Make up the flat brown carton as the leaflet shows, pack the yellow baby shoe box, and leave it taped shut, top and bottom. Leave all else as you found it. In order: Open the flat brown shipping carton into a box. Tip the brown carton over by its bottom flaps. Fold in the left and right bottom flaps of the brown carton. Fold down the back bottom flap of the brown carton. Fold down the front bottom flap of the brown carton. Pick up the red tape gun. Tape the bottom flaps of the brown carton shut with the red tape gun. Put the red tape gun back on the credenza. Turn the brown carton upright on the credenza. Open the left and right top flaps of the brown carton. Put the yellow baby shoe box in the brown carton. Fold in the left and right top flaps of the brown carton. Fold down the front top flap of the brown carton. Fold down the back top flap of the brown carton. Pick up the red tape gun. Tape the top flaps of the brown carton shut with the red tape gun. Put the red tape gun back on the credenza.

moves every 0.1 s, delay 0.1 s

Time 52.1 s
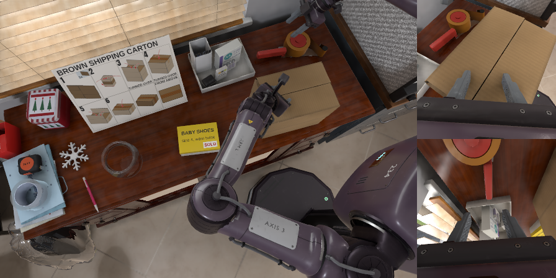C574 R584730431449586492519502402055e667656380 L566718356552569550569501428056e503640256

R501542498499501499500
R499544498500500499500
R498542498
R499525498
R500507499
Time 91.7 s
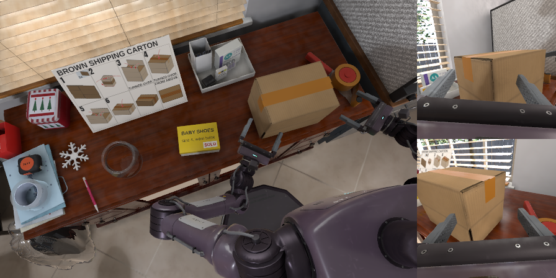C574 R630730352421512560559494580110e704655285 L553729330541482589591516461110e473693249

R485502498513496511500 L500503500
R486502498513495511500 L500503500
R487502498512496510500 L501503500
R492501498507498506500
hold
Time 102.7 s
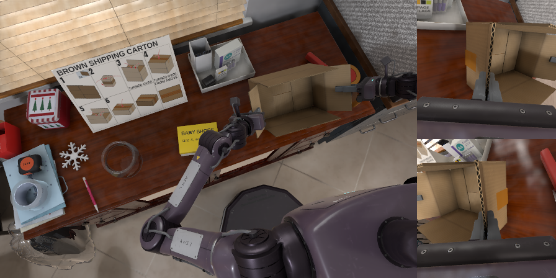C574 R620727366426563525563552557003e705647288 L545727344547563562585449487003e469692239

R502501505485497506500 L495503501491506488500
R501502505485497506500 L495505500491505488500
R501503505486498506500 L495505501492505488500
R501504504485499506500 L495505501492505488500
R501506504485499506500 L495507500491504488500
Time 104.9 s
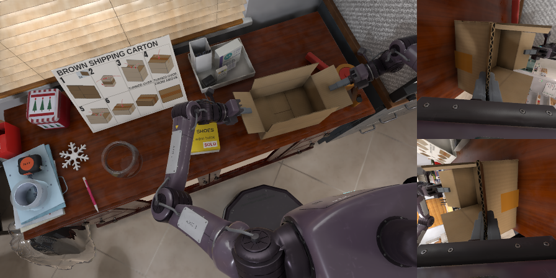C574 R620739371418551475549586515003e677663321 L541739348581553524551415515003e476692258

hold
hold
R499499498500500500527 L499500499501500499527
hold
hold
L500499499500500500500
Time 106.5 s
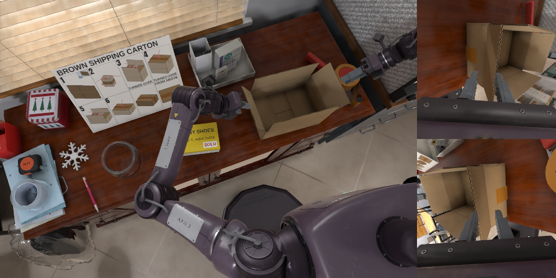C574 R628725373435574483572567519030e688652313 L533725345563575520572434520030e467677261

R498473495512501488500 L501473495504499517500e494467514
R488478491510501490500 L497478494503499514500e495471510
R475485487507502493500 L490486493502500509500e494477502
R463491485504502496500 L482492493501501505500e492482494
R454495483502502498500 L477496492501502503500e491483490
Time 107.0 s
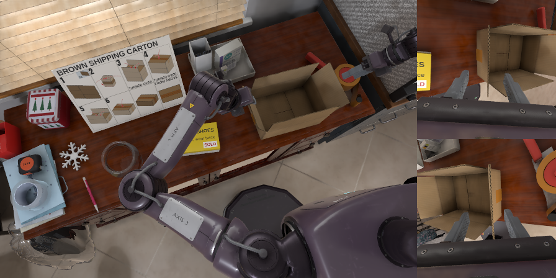C574 R624713370452588500584546528062e695647306 L531713343541588524587455519062e462660265

R451498482501502498500 L475498491500502502500e490484486
R452498482501502498500 L476498490500502502500e491484486
R453497481501502499500 L476498490501502502500e493489488
R453497481501502499500 L476498491501502502500e494494487
R453498481501502498500 L476498491500501502500
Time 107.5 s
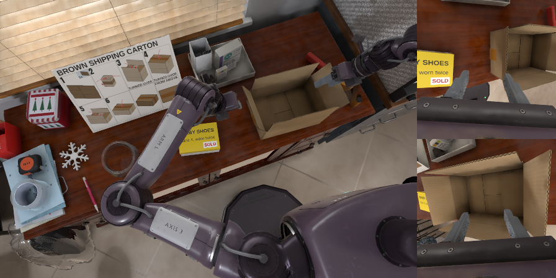C574 R598712361455589504587542526062e688648314 L518711338537590524590459515062e456652257

R453498482501502498500 L476498491500501502500
R453498482502502499500 L476498491500502502500
R453498482502502499500 L477498491501502502500
R453497482501502498500 L477497491501501502500
R454497482501502498500e453497522 L476497491500501503500
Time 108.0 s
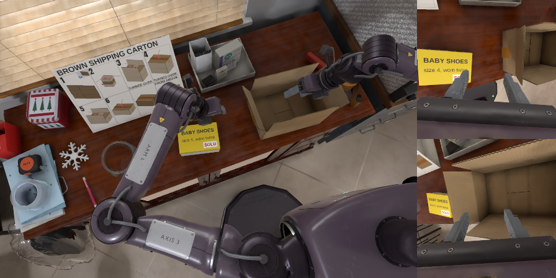C574 R569711350459591508590538523062e666651329 L503710333534591524592462512062e453650247

R454498482501502499500e453496518 L476498491500502503500
R454498482501502499500e450493515 L478498491500502502500
R454497482502503498500e448487512 L478498491500501502500
R454497482e446487507 L477497491501501502500
R454498481501502499500e447488503 L477498491501502502500
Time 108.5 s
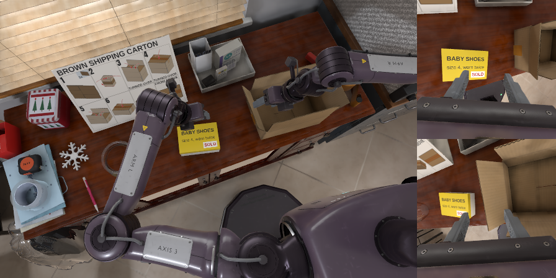C574 R542710340463592512592534519062e638645337 L489709329531592523594466509062e452648240

R455498481501502499500e447482498 L478498491500502502500
R456498483502502499500 L479498492500502503500
R459501484502502498500 L479501491
R464507486501502499500 L483507493501501502500
R470516488501502500500 L487517495
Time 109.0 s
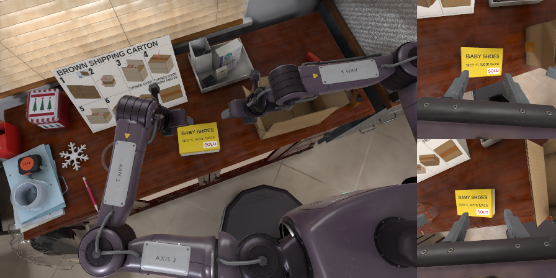C574 R519710331466593515594531517062e614640334 L478709325529593523595469506062e451647235

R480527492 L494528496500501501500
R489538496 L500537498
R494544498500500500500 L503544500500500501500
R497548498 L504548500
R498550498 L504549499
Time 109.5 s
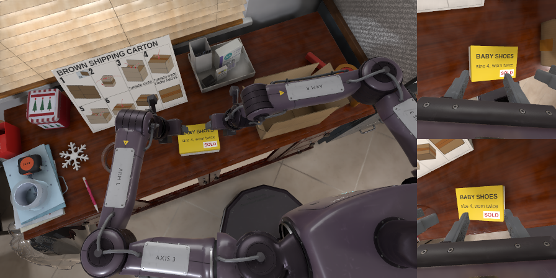C574 R507730328468593516594530515062e601651329 L474730323527594523596471505062e452652235

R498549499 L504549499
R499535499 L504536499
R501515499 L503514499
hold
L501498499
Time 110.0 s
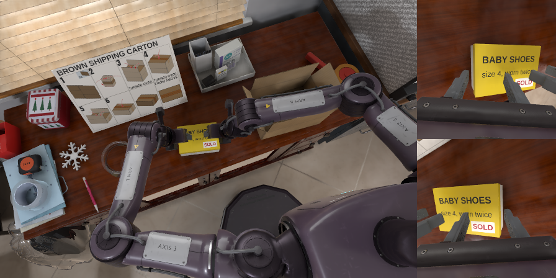C574 R506749328468593516594530515062e599659326 L475748323527594523596471505062e453657237

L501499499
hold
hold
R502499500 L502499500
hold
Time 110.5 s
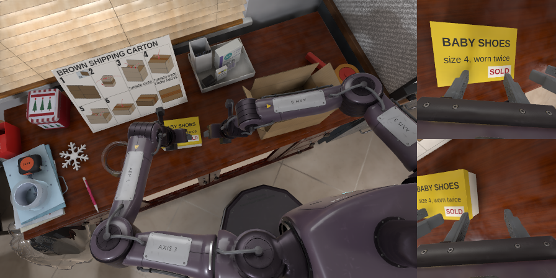C574 R506748328468593516594530515062e599659326 L475748323527594523596471505062e453656237

hold
hold
R491499503497499507496 L491499503498500500510
R480497507494498514500 L480499507496499501500
R477497510493497516500 L477499510495499501500
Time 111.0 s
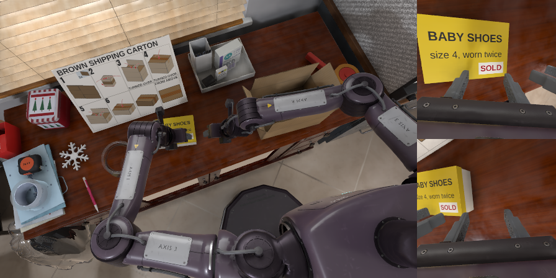C574 R505748328463592514593534515062e601660327 L474748324527594522596471505062e453657239

R477496510493497516500 L477499509494499501500
R477495509493497517500 L477499508495499501500
R478495509493497517500 L478499507495499501500
R478495509494497517500 L477498508495499501500
R479494509494498516500 L479498508495499501500
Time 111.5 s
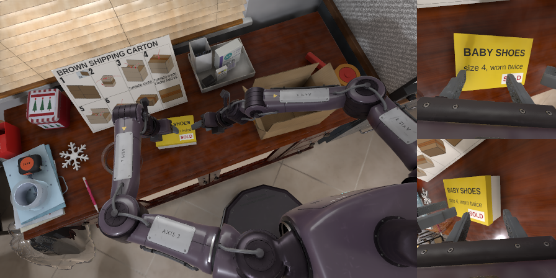C574 R491747334437578500577562513058e606667327 L460748329525596513596473510072e455658251

R488496505496499510500 L488499504
hold
hold
L502498498
hold
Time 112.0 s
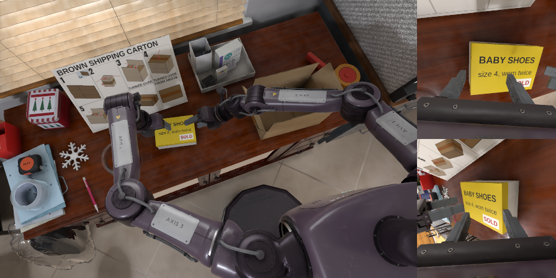C574 R485745336426567494567574511058e606671326 L454748332525596509596474512072e458657258

hold
hold
R502499499
R502499499 L502498499
hold
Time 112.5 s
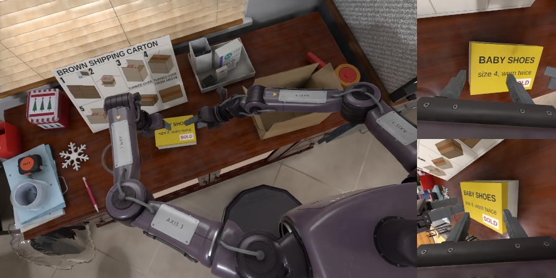C574 R485745336426567494567574510058e606671326 L454748332525597509596474512072e458657258

hold
hold
R499507498501498500500 L501509500
R497515497502497499500 L502518500
R496515496 L503517499
R496510498 L505511500
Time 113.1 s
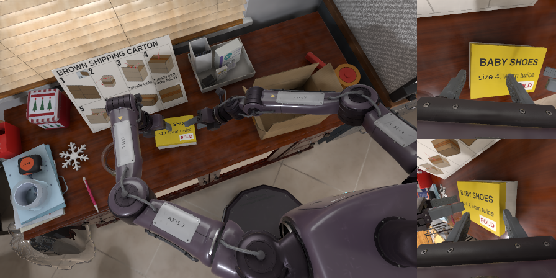C574 R484750336427568493567573513058e603673323 L454753332525597508596474512072e459660260

R495504498 L509505500
R493499497 L511498500
R495488497 L508487500
R497475498 L508476500500501499500
R499461498 L509463501
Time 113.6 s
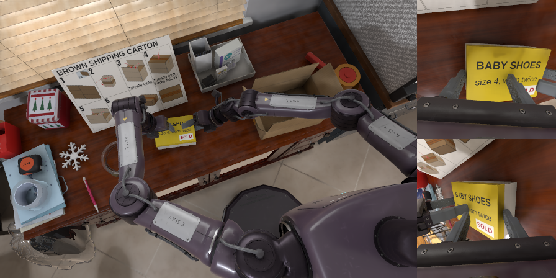C574 R482751336428569493568572513059e600673322 L456754332523597508596476512073e459660259

R501452498 L512453502e496476498
R503447499 L513448502e496469499
R504445499 L514448501e497468501
R508448500500499502500 L519450502500500498500e500471501
R514451501500499501500 L525453503e501470502
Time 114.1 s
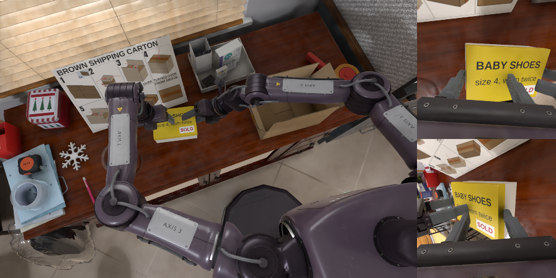C574 R485725336428570494569572514059e609659331 L460727333523597508596476512074e455643255

R522455503500498500500 L533457505500500498500e503470504
R529459505500498500500 L539460507500499497500e505472506
R534464506500498499500 L544465508e507474509
R536470506500498498500 L547471508501499497500e508476509
R539478506500498497500 L550478508501499497500e508484511
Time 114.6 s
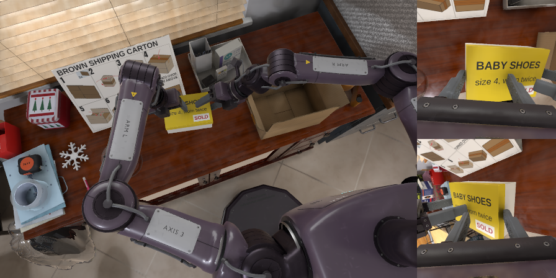C574 R499706340432573493572568516059e622649336 L475708336524597509596475514073e457631256

R542485507500498497500 L553485508500499497500e509493517
R544490508501498496500 L555490509500499497500e509497519
R546494509501498495500 L557493510501499496500e510499520
R547496509501498495500 L558494510501499496500
R546496508501498495500 L557495510501499496500
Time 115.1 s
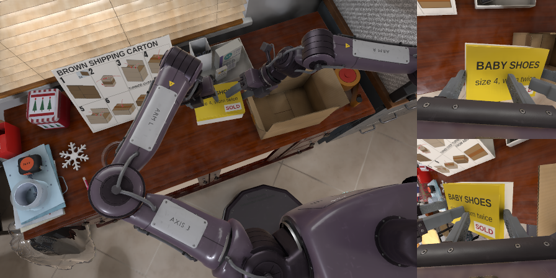C574 R525700346441580493578559518059e640641337 L501701341526596510595473518074e461626263

R546497508501498495500e529490495 L557496510501499496500
R547498508502498495500 L557497510501499497500
R547499508502498495500 L558497510501499497500
R547500508501498495500 L558498509501499496500
R546500509501497496500 L557498509502499496500
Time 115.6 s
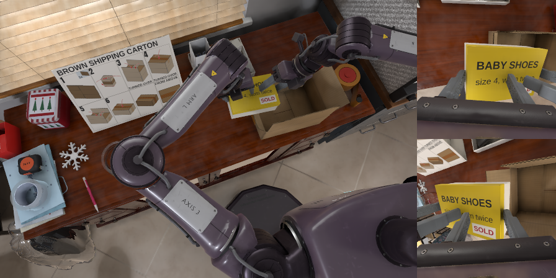C574 R555700353454588494586546523059e660636332 L532701347528595511593470521074e472626279

R546500509501497496500 L557499510502499496500
R546501508501498495500 L557498510501499496500e531501526
R546501508501498495500e522495488 L557499509501499497500
R546501508502498496500 L556499509502499497500
R542501507502498496500 L553498509502498496500
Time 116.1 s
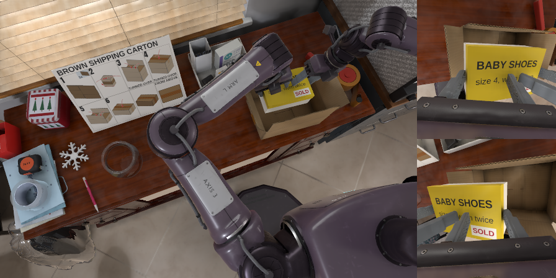C574 R580701359464593495589536526059e671634327 L557701352530595512592468524074e485626290

R524500503 L534498505
R504498499 L514498502
R494498497 L504497500
hold
hold
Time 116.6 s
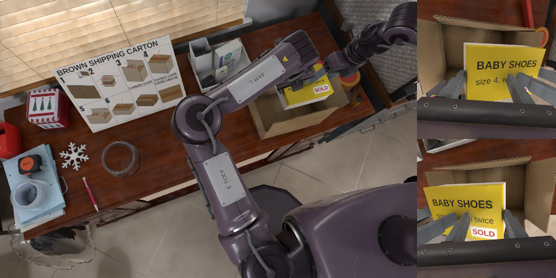C574 R593702361468595496591531528060e677634323 L571702355530594513591467525074e494627296

hold
hold
hold
hold
R496513499 L505512503501501498500
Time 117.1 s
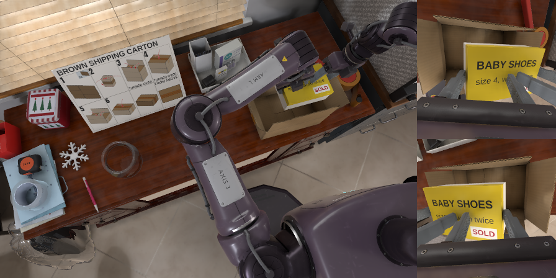C574 R594702362469595496591531528060e677634323 L571702355531594514591467525074e494627296

R498528501500501502500 L507528506501502498500
R498536501 L507536504
R496538500 L506537502
R495539497e494513504 L504539499
R494539496 L504539499
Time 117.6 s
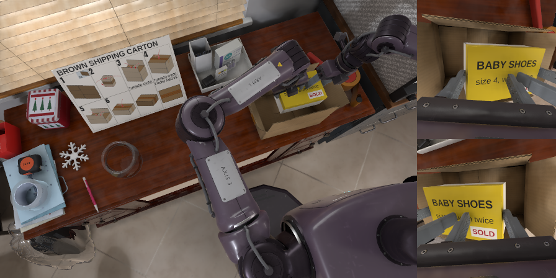C574 R594720363468595496591531527059e676641324 L571719357531594513591467524074e496637299

R495539496500499501500 L504538499
R495539497 L505538499
R495539498 L505538500e508521502
R495537497 L505537500
R495528497 L504528500
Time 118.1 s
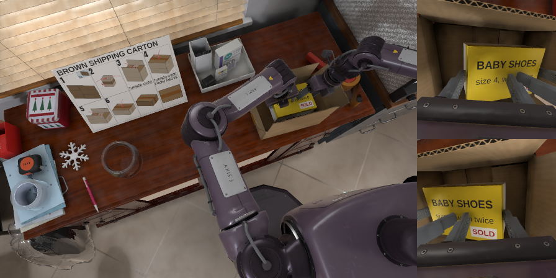C574 R594743363469595496591531527059e673649326 L571742357531594513591467524073e500649300

R495519497 L504519499
R495515496 L504514499
R495513497 L505512499
R495506497 L504506500
R494500497
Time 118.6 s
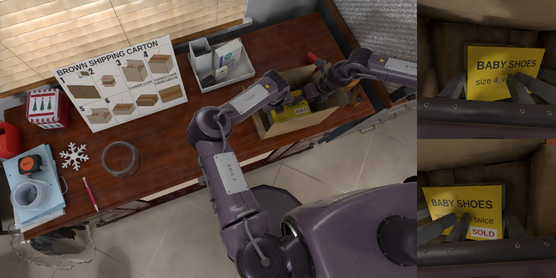C574 R594753363469595496591531527059e671653327 L571753357531594513591467524073e501654300

hold
hold
R500499498 L499498499
R505496500 L494494497502500498500
R510479502504500503500 L488477496504500499500
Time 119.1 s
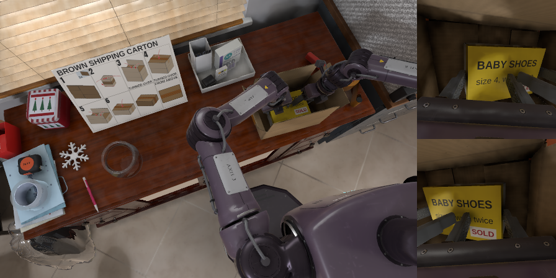C574 R595753363468595496591532528058e671653327 L571753356532594514591466524072e501654300

R513459503508500504500 L484459496506500501500
R515451502509500504500 L483451495508500501500
R516452502508500504460e526482480 L483451494507501501538e475472487
R521458504505500505460 L483455495506501499500e478474486
R527464508502501506460 L484460495506501498500
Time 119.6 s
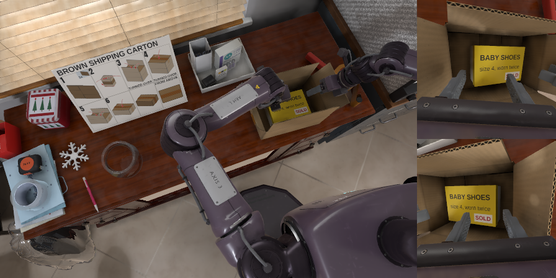C574 R605729365460591509588535532058e688644314 L562727354532591526591463518072e484639292

R534470510499501508500 L484465494505501496500
R538473510496501509500 L484468494504501495500
R537477509495503508460 L483472493504501495500
R533484507494504507465 L484479492503502494500
R525494506492507505500 L484490493502502494500
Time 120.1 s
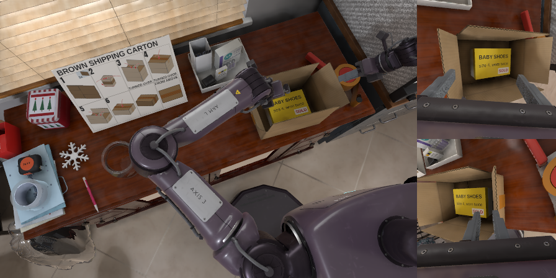C574 R623716371448585506583549526018e697642303 L554712351539586533588455513110e473635282

R517504504489511502500 L484501495502501495500
R510512502487512500500 L487509496502501495500
R504517501487512500500 L491513497501501495500
R496523498488512500500 L499518500501501497500
R489529495488512500500 L507521502502501498500
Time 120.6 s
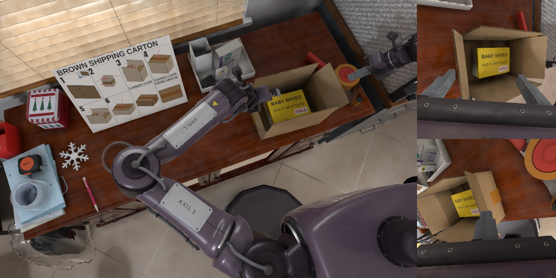C574 R629723373446584498584554494000e695644306 L548716350548581534584446509110e464640273

R485526494488512500500 L513519503
R483519494488512501500 L515513504501500499500
R481507494488513501500 L518504504501500500500e512500515
R480496493488513500500 L520495505500499502500
R480493493488512500500e492500510 L522493505499499503500
